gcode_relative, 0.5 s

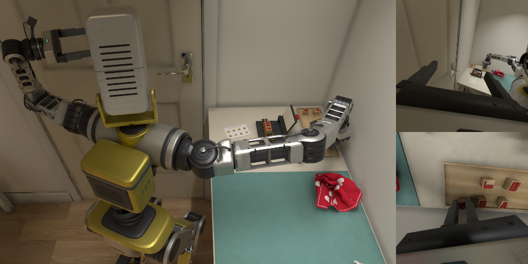R 483 -575 33, 8 -9 -99, 74 68 0, 17. L 215 267 445, 70 -71 -7, -71 -69 -12, 110. Base. Camera -474 -446 974, 63 29 -72, 40 -92 -2

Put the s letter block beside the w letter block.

T1 G91 G1 X0.2 Y1.4 Z34.8 A0.3 B-0.4 C-1.5 S0.0
